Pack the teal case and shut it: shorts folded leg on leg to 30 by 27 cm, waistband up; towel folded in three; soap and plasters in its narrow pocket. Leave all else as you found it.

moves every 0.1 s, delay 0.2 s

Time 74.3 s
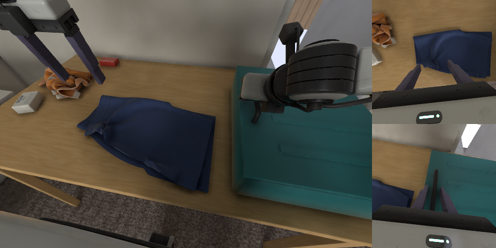C549 R550572338514570569598499481038e609509265 L435554335503599517599499485089e379522284 E511549

hold
R500500500500500500493
hold
R500500500500500500493
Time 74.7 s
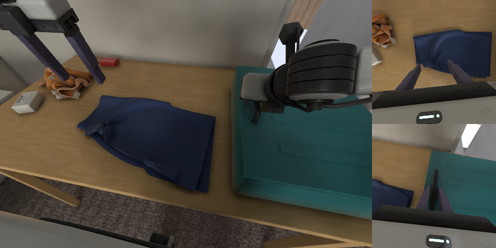C549 R550572338514570569598499481024e609509265 L435554335503599517599499485089e379522284 E511549

hold
R500500500500500501495
hold
R500500500500500500500
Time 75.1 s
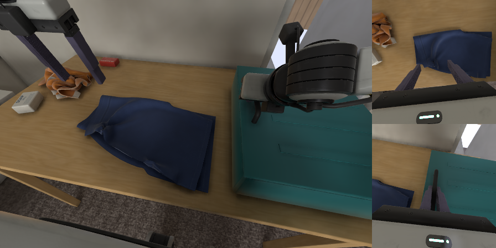C549 R550572338514570569598499481014e609509265 L435554335503599517599499485089e379522284 E511549

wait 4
R500494500501500502500
R501488500501500504500
R502479500501500506500
R504473499502500508500
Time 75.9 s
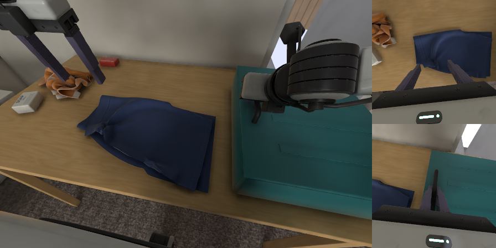C549 R550572338513571570598501481014e610509264 L435554335503599517599499485089e379522284 E511549

R506467499503500511500
R508463498503500512500
R511461498503500513500e519499471
R513461498503500513500e518500470
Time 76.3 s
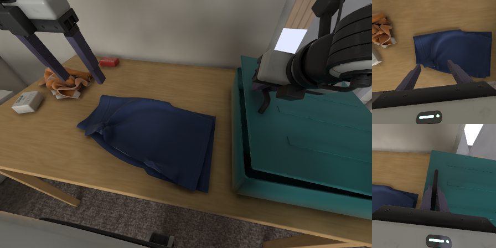C549 R552561338504570571597514481014e616508256 L435554335503599517599499485089e379522284 E511549

R515462497503500513500
R517463497503500513500
R519465497503501512500
R521466496504501512500
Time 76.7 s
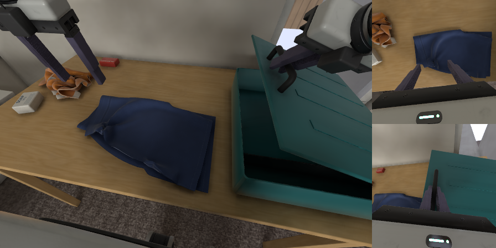C549 R557544337489567574592535482014e624509243 L435554335503599517599499485089e379522284 E511549

R522467496503500513500
R524467495503500513500
R526469495503501513500
R527471495503501513500
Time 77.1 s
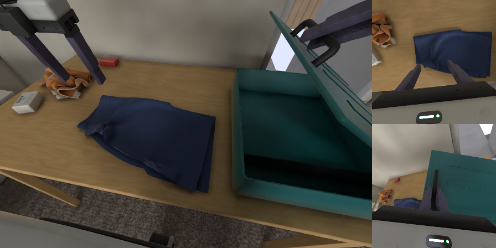C549 R566529335476560576583553484014e630514232 L435554335503599517599499485089e379522284 E511549

R529472495503501513500
R530474494503501513500
R531476494503501512500
R532478494503500512500
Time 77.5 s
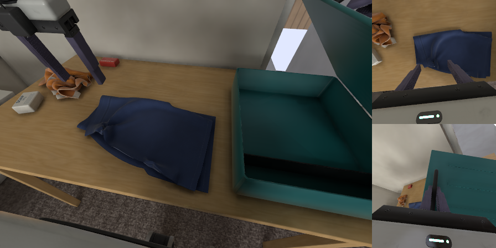C549 R577515333465551579570570486014e633519223 L435554335503599517599499485089e379522284 E511549

R534479494503500513500
R533482494503501512500
R521490496502501507500
hold
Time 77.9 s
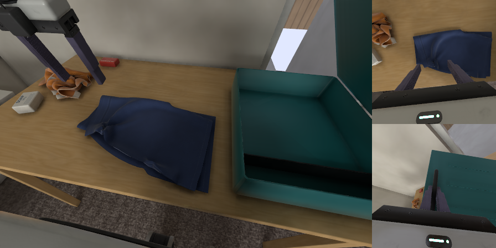C549 R591505330455539580555583490014e635523217 L435554335503599517599499485089e379522284 E511549

hold
R500501500
R501500500
R508497498501500502500
R517494497501500506500
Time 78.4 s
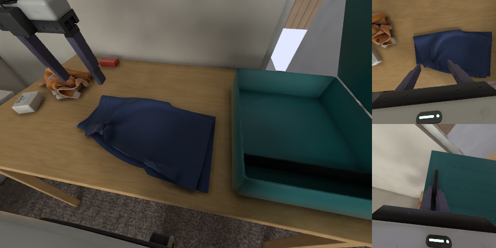C549 R596502329453535581549587491014e635524215 L435554335503599517599499485089e379522284 E511549

R526490495502500509500
R534489493503500511500
R538489493503501513500
R539491493503501513500
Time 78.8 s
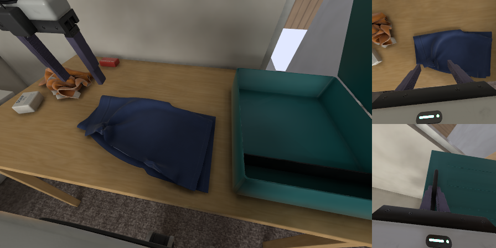C549 R603499328450530582541591492014e635526214 L435554335503599517599499485089e379522284 E511549

R539493492503501513500
R539496492503500513500
R539498492503500512500e499499497
R538500493502501512500e500499498
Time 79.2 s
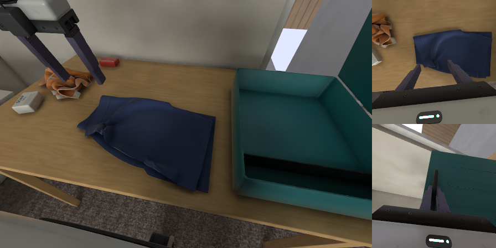C549 R620494324446515583522598496014e635528211 L435554335503599517599499485089e379522284 E511549

R536502493502501512500
R533503494502501511500
R527504495502501508500
R520504496502501506500
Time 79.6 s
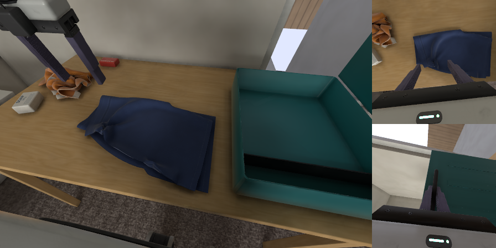C549 R637494321444501583502600500014e635528212 L435554335503599517599499485089e379522284 E511549

R510503498501500503500
hold
hold
hold
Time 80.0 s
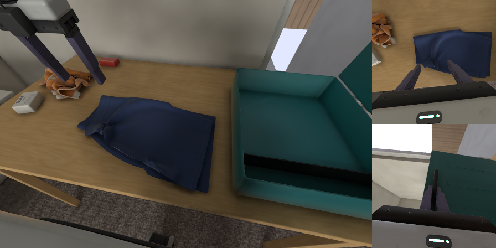C549 R646494319444494583491600502014e635528214 L435554335503599517599499485089e379522284 E511549

R510504498501500503500
R519505496502500506500
R514505497501500505500
hold
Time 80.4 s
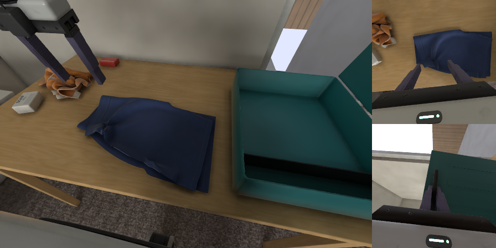C549 R649495319445491583487599503014e635528215 L435554335503599517599499485089e379522284 E511549

hold
hold
R509504498501500503500
R518507496502500506500
R514506497
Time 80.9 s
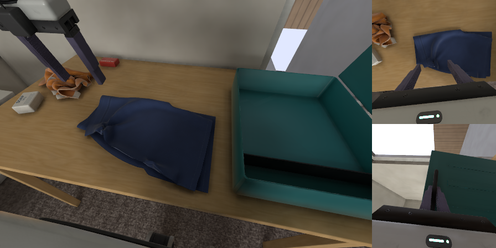C549 R652496318445489583484599503014e635529216 L435554335503599517599499485089e379522284 E511549

hold
R503504500500501500500
hold
hold
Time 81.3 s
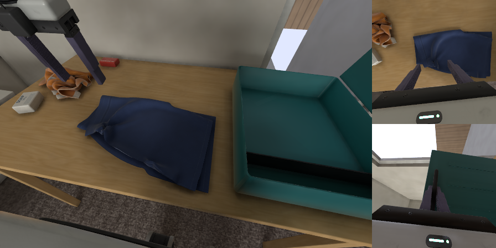C549 R656496317445484582479598504014e635529219 L435554335503599517599499485089e379522284 E511549

R499503501500501499500
R495502502500501497500
R494501502500501496500
R496501502500500497500
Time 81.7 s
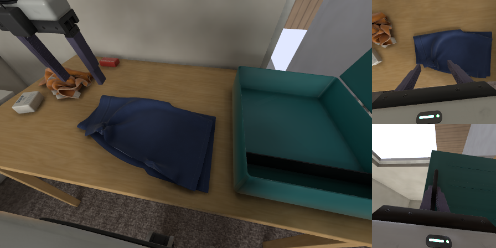C549 R656496317446484582479598504014e635529218 L435554335503599517599499485089e379522284 E511549

R497501501500500498500
R495501502500500498500
R495501502500500498500
hold
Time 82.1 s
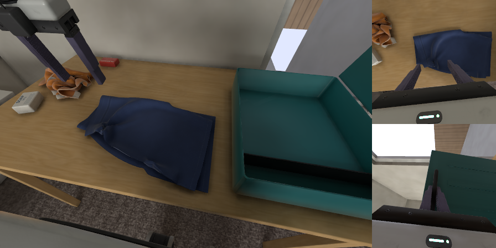C549 R653496318445487583482598504014e635529217 L435554335503599517599499485089e379522284 E511549

hold
E498499
E482498
E452496
E419494
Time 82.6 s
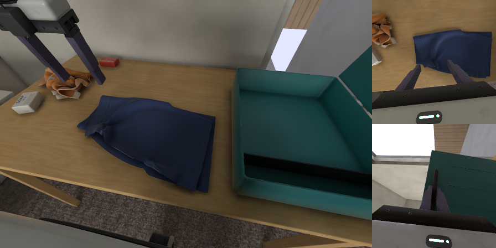C549 R652496318445488583483599503014e635529217 L434554335503599517599499485089e379522283 E511549

E395492
R497501501 E389491
E403492
E434495
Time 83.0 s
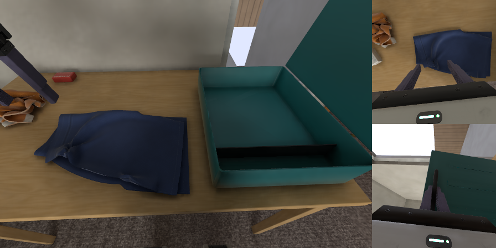C548 R621496358424488564483599498014e633529256 L407554312498599517599499514089e369522246 E495547

hold
hold
hold
hold
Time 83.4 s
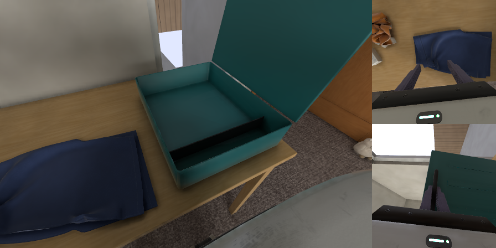C546 R571497390407488534485599493014e617530298 L385555275493599516589499546089e370523201 E475546

hold
hold
R498502500500500500531
hold
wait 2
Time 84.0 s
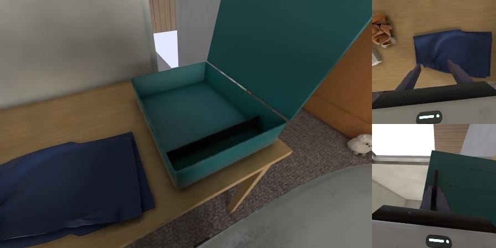C546 R568497392406488533485599493014e616530300 L384555274493599515588499548089e371523199 E474546

hold
hold
hold
R505500493
R514500484
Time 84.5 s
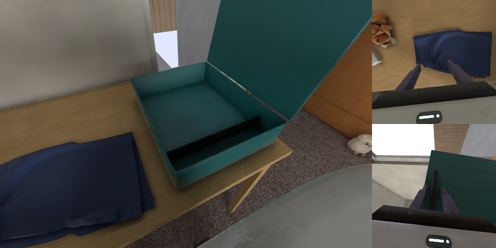C546 R568497391406488533485599493045e616530300 L384555274492599515588499548089e371523199 E474546

R520500479
R520500479
R513500485
R505500494
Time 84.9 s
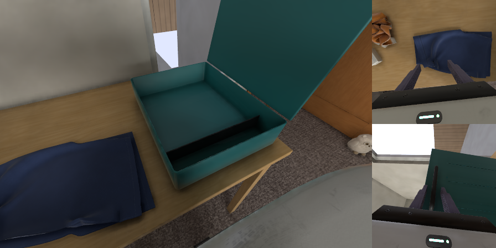C546 R573497386406488533485599493045e620532295 L384555274493599515588499548089e371523199 E474546

hold
hold
hold
B495500500
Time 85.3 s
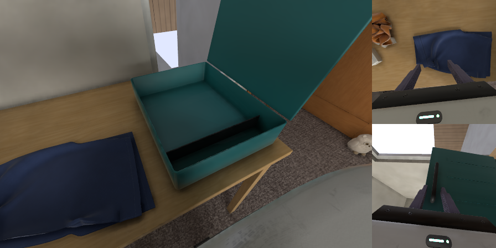C546 R576497382406488533485599493045e622532292 L384555274493599515588499548089e371523199 E474546

B485500500
B471500500
B459500500
B449500500
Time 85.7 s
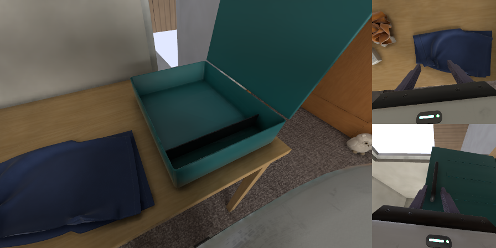C546 R576497382406488533485599493045e622532292 L384555274493599515588499548089e371523199 E474546

B443500500
B440500500
B441500500
R500500500 B446500500
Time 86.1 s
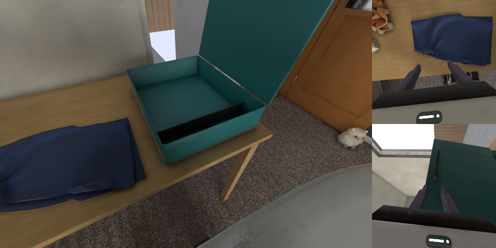C546 R576497382406488533485599493045e622532292 L384555274493599515588499548089e371523199 E474546

B453500500
B463500500
B475500500
B488500500
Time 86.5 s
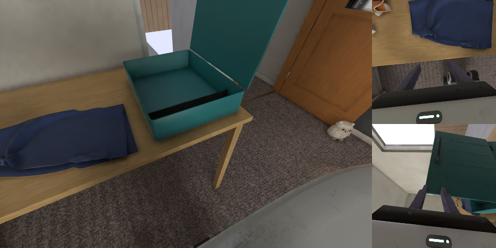C546 R576497382406488533485599493045e622532292 L384555274492598516588499548089e371523199 E474546

hold
hold
hold
hold
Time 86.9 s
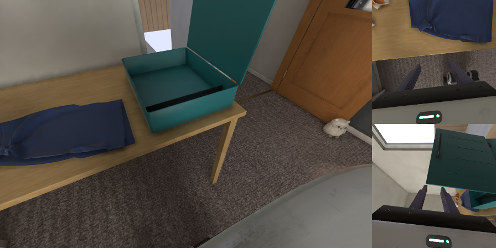C546 R577497382406488533485599493045e622532292 L384555274492598516588499548089e371523199 E474546

hold
hold
R494504495502499496500
R486508490504499492504
R480510485505499489500
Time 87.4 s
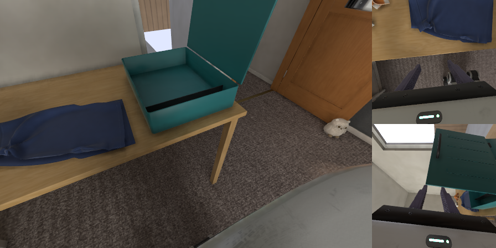C546 R576497382406488533485599493045e622532292 L384555274492599515588499548089e371523199 E474546

R476513482506498486506
R474515482506497485500
R474516482506497485508
R473515483507498485500
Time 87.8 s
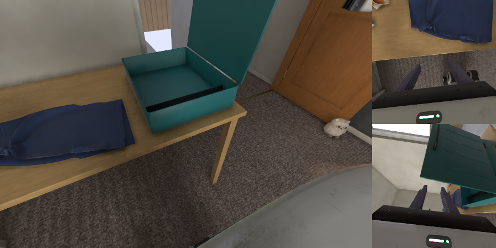C546 R568502376405501530501600500045e624533288 L384555274492599515588499548089e371523199 E474546

R473516483507498485500
R472516483506497486500
R472516484506497486504
R471517485507497485500
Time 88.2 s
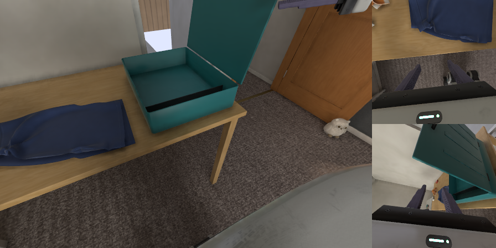C546 R556509368406521528524596510053e626534285 L384555274492599515588499548089e371523199 E474546

R471517485507498485500
R470517485506498485500
R470517485506497485504
R470518486505498485500
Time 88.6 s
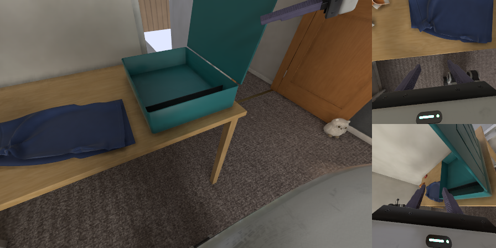C546 R543516362412538528545587521057e626534286 L384555274492599515588499548089e371523199 E474546

R470519487504500485500
R469518487503500485500
R468518487502500484503e483486522
R468519487502501484500e479484525
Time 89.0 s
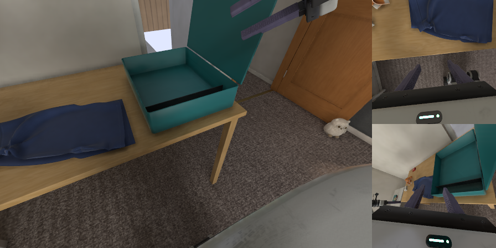C546 R529524355423556530563572528061e622532291 L384555274492599515588499548089e371523199 E474546

R468518487502501484500
R467520488502501484500
R466520489502501484503
R466520489502500484500
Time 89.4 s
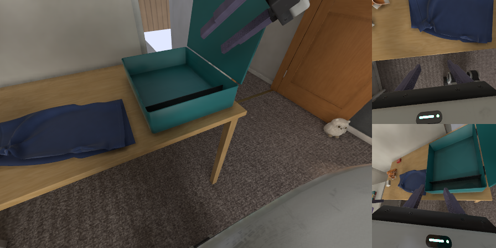C546 R515532350439572533579553530064e613525302 L384555274492599515588499548089e371523199 E474546

R466520489502500484500
R465520489502501484500
R464519490503501484500e444477519
R464520490503501484500e442479514
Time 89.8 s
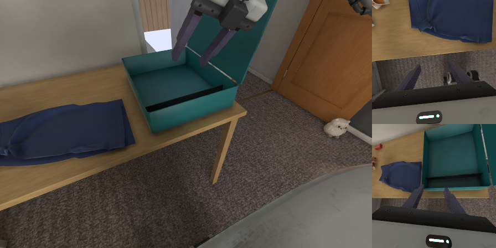C546 R500541345459584536590531530067e595517315 L384555274492599515588499548089e371523199 E474546

R465519491502500485503e441482509
R472515493502500489500
R482509495502500493500
R492504498
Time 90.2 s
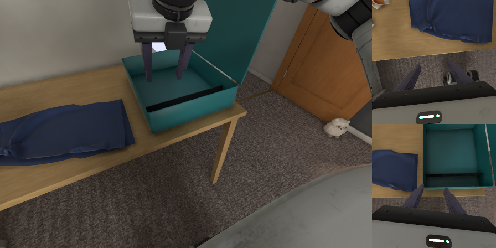C546 R484550341482590539595507529067e569508322 L384555274492599515588499548089e371523199 E474546

hold
R500501500
R500500499500500500500
hold
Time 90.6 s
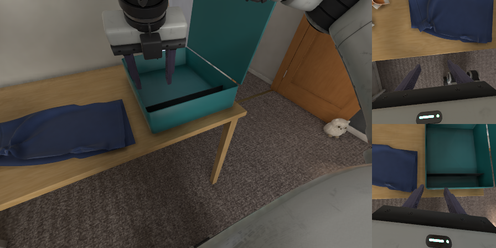C546 R479553340488591541596500529067e560506322 L384555274492599515588499548089e371523199 E474546

hold
hold
hold
hold
R500500501
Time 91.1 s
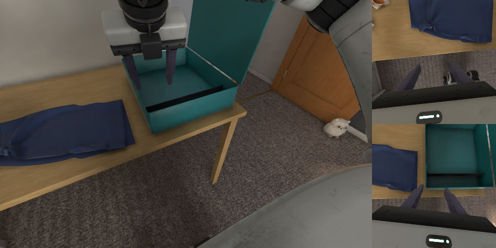C546 R479553339488591541596500529070e560506322 L384555274492599515588499548089e371523199 E474546

hold
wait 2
B501500505
B501500519
R499501500 B500500536
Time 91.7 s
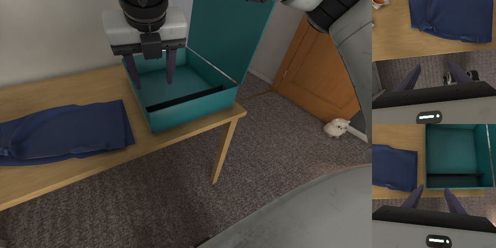C546 R479553340488591541596500529070e560506322 L384555274492599515588499548089e371523199 E474546

R498500499 L499500498 B500500549
B500500555
B500500552
B500500540
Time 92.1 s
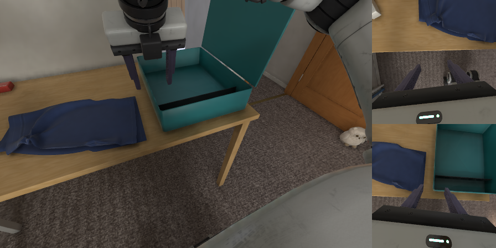C546 R479553340488591541596500529070e560506322 L384555273492599515588499548089e371523199 E474546

B500500522
R501500501 L501500501 B503500506
R502500501 L501500502 B512500499
B525500498
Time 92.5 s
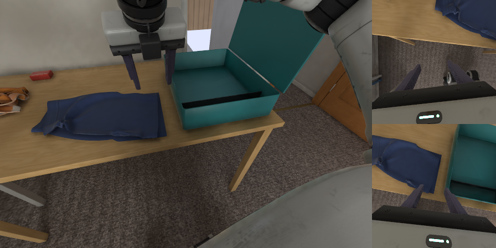C546 R479553340488591541596500529070e560506322 L384555273493598516588499548089e371523199 E474546

B538500500
B549500500
B556500500
B560500500
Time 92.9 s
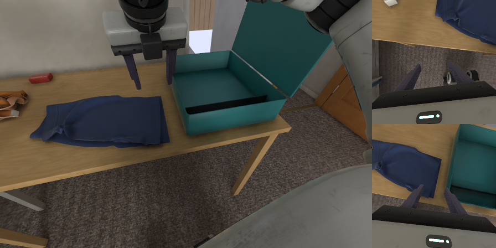C546 R479553340488590541596500529070e560506322 L384555274492598516588499548089e371523199 E474546

B560500500
B558500500
B552500500
B544500500
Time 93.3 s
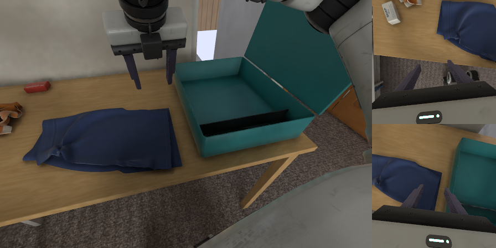C546 R479553340488591541596500529070e560506322 L384555274493599515588499548089e371523199 E474546

B533500500
B521500500
hold
hold
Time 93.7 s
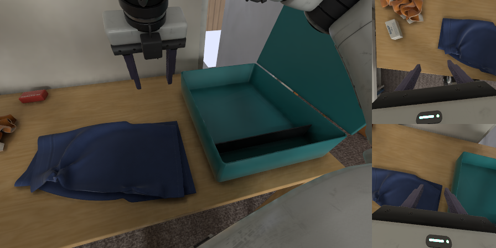C546 R479553340488591540596500529070e560506322 L384555274493599515588499548089e371523199 E474546

hold
hold
hold
hold
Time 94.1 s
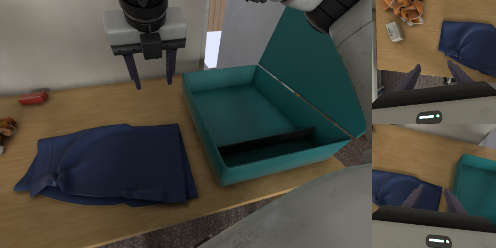C546 R479553340488590541596500529070e560506322 L384555274492599515588499548089e371523199 E474546

hold
E508501
E531504
E564509
E595514
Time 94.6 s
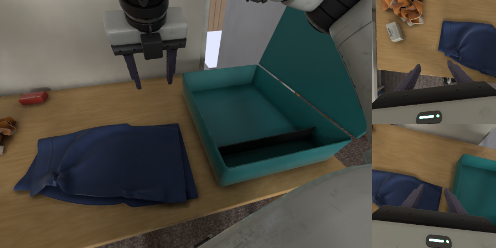C546 R480553340488591541596500529070e561506322 L385555275493599515588499547089e371523200 E475546

E612517
E612516
E594513
E562509
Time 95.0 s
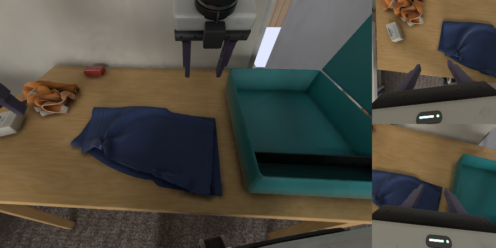C549 R519552341503591542600500494070e589505296 L407554312498599517599499514089e368522246 E495549

hold
hold
hold
hold
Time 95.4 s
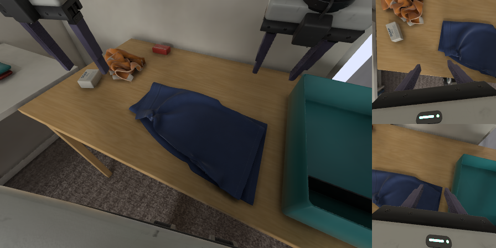C552 R554551329516591539593500462070e606504264 L439553338504599517598499481089e381521289 E514552

hold
hold
L513507499499504501500
L527514498498508501495
L537522497497510502500
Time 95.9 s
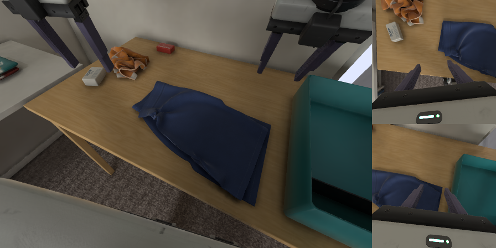C552 R555551329517590539592500461070e606504263 L441553339504599517598499479089e382521290 E514552

L541527496496512502491
L540531496496514502500
L535533497496514501497
L529534497496514501500e517507514
